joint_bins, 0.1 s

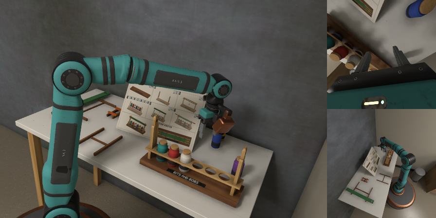R joints 41 3 98 0 80 78, 531 -402 149, -1 1 -100, 87 -48 -1, 63. Camera -428 -718 735, 78 45 -44, 54 -84 10

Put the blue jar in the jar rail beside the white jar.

124 134 121 128 129 133 146
